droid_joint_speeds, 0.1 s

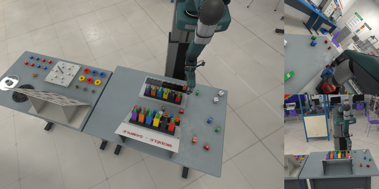R joints 1 66 137 -68 -4, 417 10 111, 13 -4 -99, 99 4 13, 12, tips 15 27 124, 17 63 125, 7 45 63. Torso joints 858. Base. Camera 1026 -186 1044, -51 -10 -86, -11 99 -5

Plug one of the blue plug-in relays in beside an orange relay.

[0.37, 0.45, 0.22, -0.65, 0.12, 1.00, 0.000, 0.000, 0.000, 0.000, 0.000, 0.000, 0.000, 0.000, 0.000, 0.000, 0.000, 0.000, 0.00]
